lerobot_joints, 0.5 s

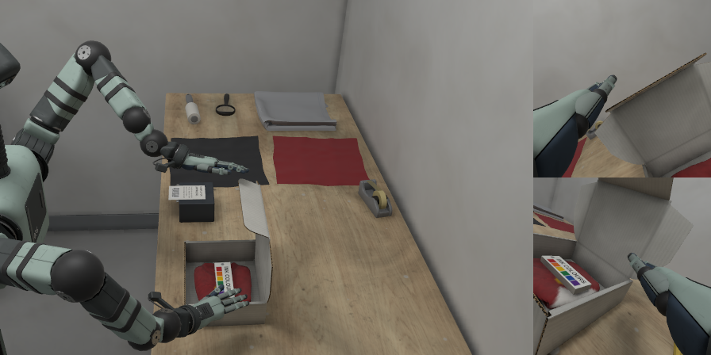R joints 120 34 7 105 -38 8 -45, 547 -150 967, 15 55 -82, 88 30 36, 23, tips 46 87 63, 22 120 82, 4 126 90, -14 122 82. L joints 147 26 42 120 33 27 7, 563 84 1166, 42 -35 -84, -91 -13 -40, 25, tips 47 -87 62, 23 -121 81, 3 -129 86, -15 -119 85. Torso joints 771. Base. Camera 511 -1182 2041, 12 83 -55, 99 -10 6
{"right_j1.pos": 120.1, "right_j2.pos": 34.2, "right_j3.pos": 7.0, "right_j4.pos": 105.3, "right_j5.pos": -38.4, "right_j6.pos": 8.4, "right_j7.pos": -44.7, "right_grip.pos": 28, "right_thumb_x.pos": 46.3, "right_thumb_y.pos": 87.4, "right_thumb_z.pos": 62.6, "right_index_x.pos": 22.4, "right_index_y.pos": 120.2, "right_index_z.pos": 81.8, "right_middle_x.pos": 3.6, "right_middle_y.pos": 125.7, "right_middle_z.pos": 89.7, "right_ring_x.pos": -14.4, "right_ring_y.pos": 121.6, "right_ring_z.pos": 81.6, "left_j1.pos": 147.3, "left_j2.pos": 26.5, "left_j3.pos": 42.4, "left_j4.pos": 120.0, "left_j5.pos": 32.8, "left_j6.pos": 26.9, "left_j7.pos": 6.7, "left_grip.pos": 31, "left_thumb_x.pos": 46.9, "left_thumb_y.pos": -87.3, "left_thumb_z.pos": 62.4, "left_index_x.pos": 22.9, "left_index_y.pos": -120.6, "left_index_z.pos": 80.6, "left_middle_x.pos": 3.2, "left_middle_y.pos": -128.8, "left_middle_z.pos": 85.7, "left_ring_x.pos": -14.7, "left_ring_y.pos": -119.5, "left_ring_z.pos": 84.9, "t1.pos": 771.4, "forward.pos": 0.0, "left.pos": 0.0, "turn_left.pos": 0.0}

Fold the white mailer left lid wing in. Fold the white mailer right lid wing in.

{"right_j1.pos": 120.7, "right_j2.pos": 40.0, "right_j3.pos": 10.5, "right_j4.pos": 107.2, "right_j5.pos": -37.8, "right_j6.pos": 10.7, "right_j7.pos": -28.5, "right_grip.pos": 29, "right_thumb_x.pos": 46.7, "right_thumb_y.pos": 86.9, "right_thumb_z.pos": 62.5, "right_index_x.pos": 22.5, "right_index_y.pos": 120.1, "right_index_z.pos": 81.9, "right_middle_x.pos": 3.7, "right_middle_y.pos": 128.1, "right_middle_z.pos": 86.4, "right_ring_x.pos": -14.6, "right_ring_y.pos": 121.1, "right_ring_z.pos": 82.2, "left_j1.pos": 145.1, "left_j2.pos": 44.2, "left_j3.pos": 38.1, "left_j4.pos": 123.2, "left_j5.pos": 22.0, "left_j6.pos": 27.4, "left_j7.pos": 6.8, "left_grip.pos": 31, "left_thumb_x.pos": 47.0, "left_thumb_y.pos": -87.4, "left_thumb_z.pos": 62.5, "left_index_x.pos": 23.0, "left_index_y.pos": -120.4, "left_index_z.pos": 81.5, "left_middle_x.pos": 3.2, "left_middle_y.pos": -128.7, "left_middle_z.pos": 85.8, "left_ring_x.pos": -15.0, "left_ring_y.pos": -122.2, "left_ring_z.pos": 81.2, "t1.pos": 771.4, "forward.pos": 0.1, "left.pos": 0.0, "turn_left.pos": 0.0}
